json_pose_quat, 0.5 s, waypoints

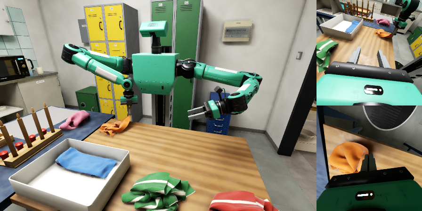R 352 -103 81, 3 0 -100, -46 89 -2, 2. L 530 312 206, 13 -93 -34, -99 -14 -1, 52. Base. Camera 1189 341 516, -89 -26 -38, -28 96 0
{"right": {"position": [0.352, -0.103, 0.081], "rotation": [0.013, -0.240, 0.971, -0.006], "gripper": 0.002}, "left": {"position": [0.530, 0.312, 0.206], "rotation": [0.373, 0.615, -0.540, 0.437], "gripper": 0.052}, "base": [0.000, 0.000, 0.000]}

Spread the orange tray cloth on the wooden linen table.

{"right": {"position": [0.374, -0.083, 0.127], "rotation": [0.025, -0.112, 0.993, 0.035], "gripper": 0.005}}
